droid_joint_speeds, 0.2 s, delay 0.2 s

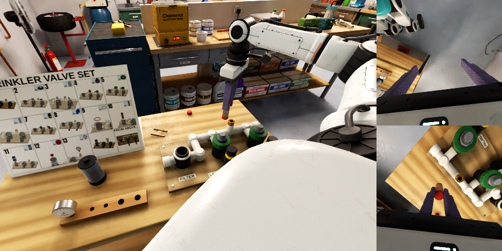R joints 55 94 -51 92 92 -93 -6, 354 -576 112, 1 0 -100, -10 100 0, 24. L joints 2 123 19 95 126 -105 15, 345 440 339, 0 0 -100, 0 100 0, 128. Torso joints 373. Base. Head -50 42. Camera 124 -64 489, 48 -57 -67, -77 -64 0

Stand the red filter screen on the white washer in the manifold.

[0.13, -0.25, 0.23, 0.54, 0.02, -0.36, 0.75, 1.00, 0.00, 0.00, 0.00, 0.00, 0.00, 0.00, 0.00, 0.00, 0.000, 0.000, 0.000, 0.00, 0.00, 0.00]
